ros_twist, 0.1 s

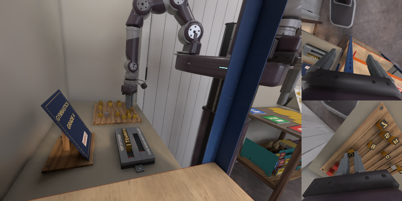R 304 -337 888, -1 0 -100, 80 60 -1, 17. L 269 208 1111, 0 0 -100, 0 100 0, 94. Base. Camera 672 307 1166, -60 -74 -30, -79 60 11

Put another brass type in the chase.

right_twist: {linear: {x: 0.001, y: 0.004, z: 0.030}, angular: {x: 0.00, y: 0.00, z: 0.00}}
right_gripper: {position: 0.010}
left_twist: {linear: {x: 0.000, y: 0.000, z: 0.000}, angular: {x: 0.00, y: 0.00, z: 0.00}}
left_gripper: {position: 0.094}
cmd_vel: {linear: {x: 0.000, y: 0.000}, angular: {z: 0.00}}
